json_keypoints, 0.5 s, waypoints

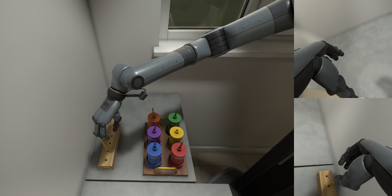R 623 -430 208, 6 4 -100, 93 35 7, 24, tips 17 26 123, 25 67 124, 6 67 124, -13 40 67. L 430 84 303, 0 0 -100, -100 0 0, 96, tips 17 13 122, 29 -106 123, 6 -107 125, -18 -107 121. Base. Camera 661 -81 686, -35 -64 -69, -87 49 -1
{"right": {"points": [615.3, -434.7, 328.0, 602.1, -437.9, 206.7, 643.7, -422.4, 210.0], "thumb": [17.0, 26.2, 123.5], "index": [25.4, 67.2, 124.5], "middle": [5.6, 67.2, 124.4], "ring": [-13.1, 40.4, 66.9]}, "left": {"points": [429.9, 84.3, 422.6, 371.9, 84.4, 302.5, 487.9, 84.5, 302.6], "thumb": [16.8, 12.6, 122.0], "index": [29.1, -106.0, 123.5], "middle": [5.6, -106.9, 124.6], "ring": [-18.0, -107.0, 121.0]}, "base": [0.0, 0.0, 0.000]}

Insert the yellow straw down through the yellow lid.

{"right": {"points": [650.8, -458.6, 318.0, 638.0, -461.2, 196.7, 681.3, -449.8, 200.2], "thumb": [17.0, 26.9, 123.3], "index": [25.3, 67.9, 123.9], "middle": [5.6, 67.1, 124.4], "ring": [-13.2, 39.7, 66.4]}, "left": {"points": [429.8, 84.6, 422.6, 371.8, 84.6, 302.6, 487.8, 84.6, 302.6]}, "base": [0.1, 0.0, 0.000]}
